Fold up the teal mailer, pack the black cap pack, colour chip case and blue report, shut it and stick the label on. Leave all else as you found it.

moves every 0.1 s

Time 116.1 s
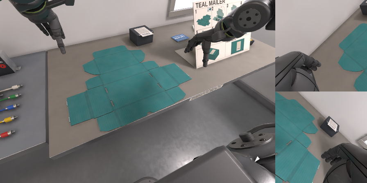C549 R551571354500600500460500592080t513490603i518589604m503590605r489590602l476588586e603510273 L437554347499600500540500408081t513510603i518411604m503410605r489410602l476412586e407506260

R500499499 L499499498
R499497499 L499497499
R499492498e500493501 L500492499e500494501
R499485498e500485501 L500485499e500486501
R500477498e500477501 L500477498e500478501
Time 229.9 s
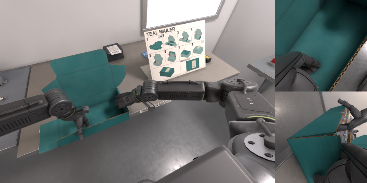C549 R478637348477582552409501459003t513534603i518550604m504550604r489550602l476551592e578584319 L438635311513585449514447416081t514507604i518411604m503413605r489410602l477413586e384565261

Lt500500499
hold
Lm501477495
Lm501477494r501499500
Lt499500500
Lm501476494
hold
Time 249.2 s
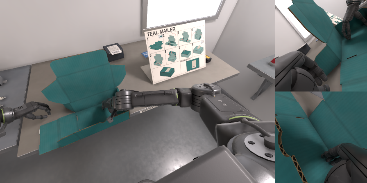C549 R462642338498600502422497563080t512488602i518589604m503590605r489590603l477588586e557594323 L390633332533592520444536425002t513466602i517452604m503450605r490450602l476449592e376577238

L481501558498478496500t501490497i500505499m500503499
L482501555498478496500t500506503i500498502m500500501
L487500540498484498500t500498500i500502500m500502500
L494500521t499507502i500498501m500499501
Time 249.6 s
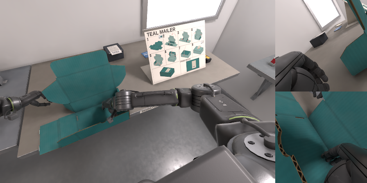C549 R462642338497600502422497563080t512488602i518589604m503590605r489590603l477588586e557594323 L385633349533591525464536414001t513466603i518452605m503452605r490450602l476449592e383581252

hold
Rt504506501
hold
hold
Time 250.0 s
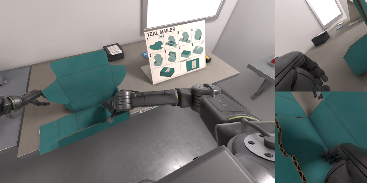C549 R462642338498600502422497563080t512489602i518589604m503591605r489590603l477588586e557594323 L384633349531592525465536414007t512470604i518451605m503451605r490450602l476449592e384581253

Rm498494503 L518500508
L536501515
L550501520
Rm498494502 L552501521
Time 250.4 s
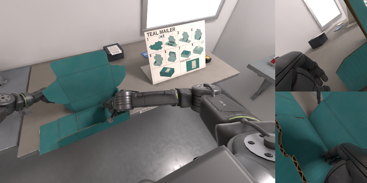C549 R462642338497600503422496563080t512489602i518589604m503590606r489590603l477588586e557594323 L396633354531592525465536414007t512471604i518451606m503451605r490450602l476449592e385581254

L548502518500502500500
L540503513501505500500e509500513
L516507500501510501500
L492509487501514502500
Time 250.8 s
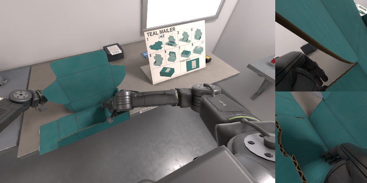C549 R462642338497600503422496563080t513489602i518589604m503590606r489590603l477588586e557594323 L408634357532592524460536416007t512471604i518451606m503451605r490450602l476449592e388582258

L478510473500516502500
L479509465500517502500
Rm498494501 L487509461500518502500
L494508460500519502500
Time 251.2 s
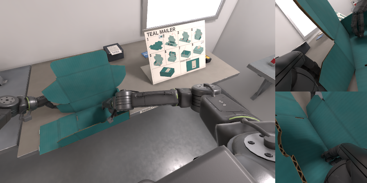C549 R462642338497600503422496563080t513489602i518589604m503590605r489590603l477588586e558594323 L401638345534593517441535427007t512471604i518451606m503451605r490450602l476449592e386584255

L503507460500517502500
L509505461501514504500e484496473
L519502463501507506500
L526499466501501508500t501500501
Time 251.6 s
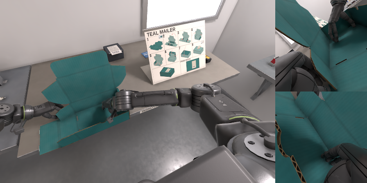C549 R462642338498600502422497563080t513489602i518589604m503590605r489590603l477588586e557594323 L404640333531594514430533437007t512471604i518451606m503451605r490450602l476449592e381583245

Rm498493502 L534498471501496508500
L539498478501495508500
L544498488501497509500
L546499498502499510500e497481510
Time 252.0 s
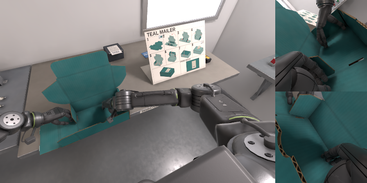C549 R462642338498600502422497563080t512489602i518589604m503590605r489590603l477588586e557594323 L418639325519597517429525434007t513471605i518451605m503451605r490450602l476449592e376578236

Rm498493503 L547500508502501512500
L544501515503502514500t500500499
L534501519503502513500
L524501521503502511500
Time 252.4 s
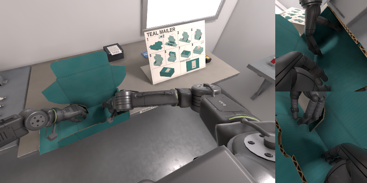C549 R462642338497600503422496563080t512489602i518589604m503590605r489590603l477588586e557594323 L430640328506598519426517436007t513470604i518451606m503451605r490450602l477449592e377571247

L513501518502501507500
L506499512
L500494502499500500500l500499500
L494486493499500497500
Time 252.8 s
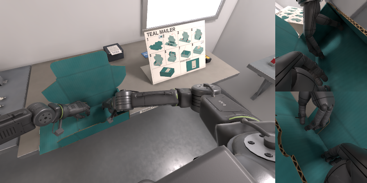C549 R462642338497600503422496563080t513489602i518589604m503590605r489590603l477588586e557594323 L433639333500598521424514436007t513471604i518451606m503451605r490450602l477449592e379569252

L489477485498499494500
Rm498492502 L484470481498498492500
L481463483498498491500
L480461484498499491500e487489469
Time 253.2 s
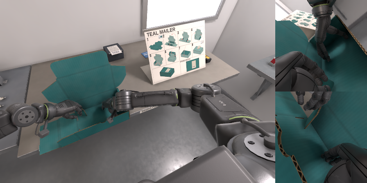C549 R462642338497600503422496563080t513489602i518589604m503590605r489590603l477588586e557594323 L429630327507598519427518435007t513471604i518451606m503451605r490450602l477448592e375566243

L490469474498498496500e488482469
L501481460498496502500
Rm498492502 L511490449498494507500
Rm498493501 L515493445498494508500
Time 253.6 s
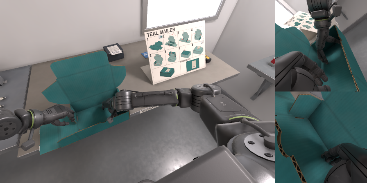C549 R462642338497600503422496563080t513489602i518589604m503590605r489590603l477588586e557594323 L427621312505598518430516431007t513471604i518451606m503451605r490450602l477448592e371560232

L516493445498494509500
L515495446498494509500
Rt504506502 L512504451498494508500
L508516459498495507500
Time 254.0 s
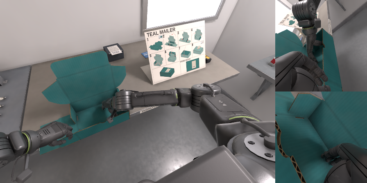C549 R462642338498600502422497563080t513489602i518589604m503590605r489590603l477588586e557594323 L432620294494598517434509425007t513471604i518451606m503451605r490450602l477448592e369560219

L504529471498496505500
L501538482
L499544490
Rt504506501m499493502 L497544495
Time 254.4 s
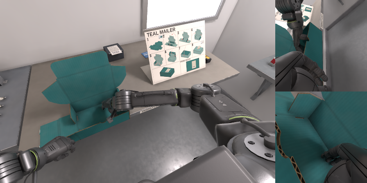C549 R462642338498600502422497563080t513489602i518589604m503590605r489590603l477588586e557594323 L432633288490598515436505424007t513471604i518451606m503451605r490450602l477448592e370565215

Rt504505501m499493503 L498531497
L499516499
hold
hold
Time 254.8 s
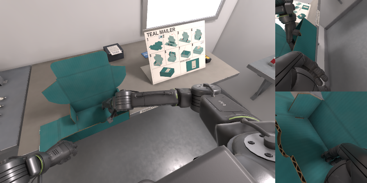C549 R462642338497600503422496563080t513489602i518589604m503590605r489590603l477588586e557594323 L431639287490598515436505424007t513471604i518451606m503451605r490450602l477448592e370569216

hold
hold
hold
hold
Rm498492502 L500499501
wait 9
Rm499492501 L489502510499502499500
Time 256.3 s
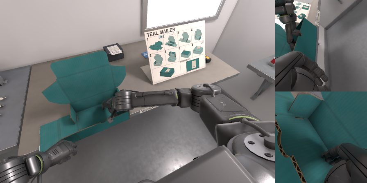C549 R462642338497600503422496563080t513489602i518589604m503590605r489590603l477588586e557594323 L431639287490598515436505424007t513471604i518451606m503451605r490450602l477448592e370568216

L478503519499503498500e498487509
L472502529497505497500e498480521
L475499535496507495500e499477531
L483497541494508494500l500501500e502478543
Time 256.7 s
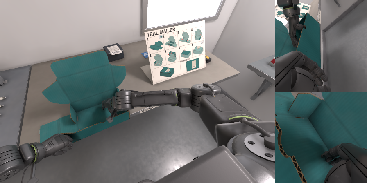C549 R462642338498600502422497563080t513489602i518589604m503590605r489590603l477588586e557594323 L424640293493599513432505427007t513471604i518451606m503451605r490450602l477448592e370563221

L491497544494508494500
L502497545494508495500
Rm499492503 L512498542494508494500
L524499534493507493500m500499500
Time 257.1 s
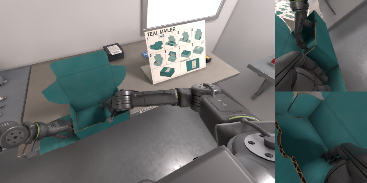C549 R462642338498600502422497563080t513489602i518589604m503590605r489590603l477588586e557594323 L422639308501600506426505433007t513471604i518451606m503452605r490450602l477449592e372559237

L532500526492506492500
L538500517491506492500
Rm498492502 L538501509490506492500e514509529
L532501502491505493500l500499500
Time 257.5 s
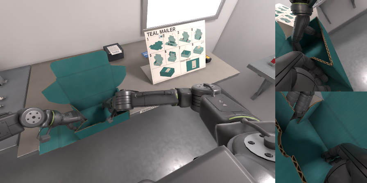C549 R462642338497600503422496563080t513489602i518589604m504590605r489590603l477588586e557594323 L435639316511599494420505440007t513471604i517451605m503451605r490450602l477449591e377564249

L523500499493503495500
L513500498496502497500
L505498498
L494491500502499501500
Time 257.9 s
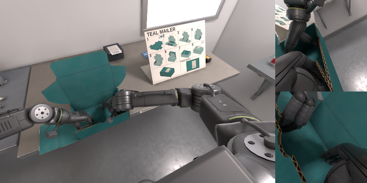C549 R462642338497600503422496563080t513489602i518589604m503589605r489590603l477588586e557594323 L441639315516598487419505442007t513471604i517451605m503451605r490450602l477448592e379565253

L483483502505497504500
L475475501508496506500
Rm498493502 L471470499509496507500
L471467495509496507500
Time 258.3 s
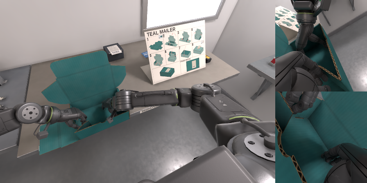C549 R462642338497600503422496563080t513489602i518589604m503589605r489590603l477588586e557594323 L433631316510599495421505439007t513471604i518451605m503451605r490450602l477448592e376560247

Re499503498 L473467492508496506500e488475470
L482476493505497504500e492482477
hold
L498497499
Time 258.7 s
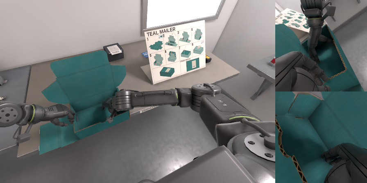C549 R462642338497600503422496563080t513489602i518589604m503590605r489590603l477588586e557594324 L426622314505600504423506437007t513471604i518451606m503451605r490450602l477448592e373553239

hold
L500500501
hold
hold
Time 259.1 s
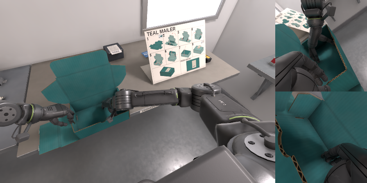C549 R462641338497600502422496563080t513489602i518589604m503590605r489590603l477588586e557593323 L426622314505600503423506437007t513471604i518451606m503451605r490450602l477448592e373553238

hold
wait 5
L480497490
L461494479t500502500i500498500m500498500r500498500l500498500
L449494471502499499500e490505448
